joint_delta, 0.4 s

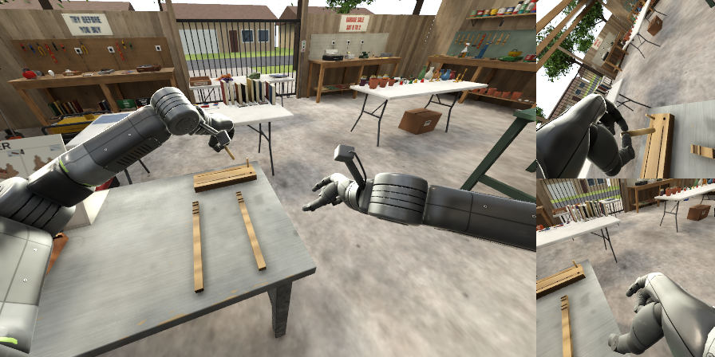R joints 100 43 -91 122 49 -61 123, 508 -29 151, 16 67 -73, 96 -28 -5, 47, tips 15 5 123, 15 89 124, 6 44 75, -10 40 66, -21 39 60. L joints 94 49 -67 97 55 -69 21, 630 247 220, 36 18 -92, -88 38 -27, 0, tips 17 -34 107, 19 -54 109, 6 -45 62, -10 -43 56, -22 -42 51. Torso joints 229. Base. Head 10 31. Camera 133 16 491, 78 15 -61, 17 -98 -2

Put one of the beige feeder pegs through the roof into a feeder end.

R500500500499500500500501t500500500i500500500m500500500r501500500l501499500 L517579581592577435649499t501494497i501506496m500500500r500500500l500500501 B500500500 E499500
